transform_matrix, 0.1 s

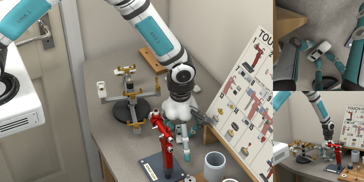R 542 -150 15, 0 0 -100, -81 58 0, 47, tips 0 -32 147, 113 -37 129, 18 25 146, -19 26 146, -113 -36 129. Base. Camera 68 -989 1030, 28 70 -66, 91 -41 -4
matrix: -0.583 -0.812 0.003 0.542 -0.812 0.583 0.002 -0.150 -0.003 -0.002 -1.000 0.015; gripper: 0.047; thumb: 0.000 -0.032 0.147; index: 0.113 -0.037 0.129; middle: 0.018 0.025 0.146; ring: -0.019 0.026 0.146; little: -0.113 -0.036 0.129
base: 0.000 0.000 0.000

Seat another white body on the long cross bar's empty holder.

matrix: -0.583 -0.812 0.002 0.542 -0.812 0.583 0.004 -0.150 -0.004 0.001 -1.000 0.012; gripper: 0.038; thumb: 0.000 -0.026 0.147; middle: 0.016 0.022 0.146; ring: -0.017 0.023 0.146; little: -0.113 -0.036 0.130
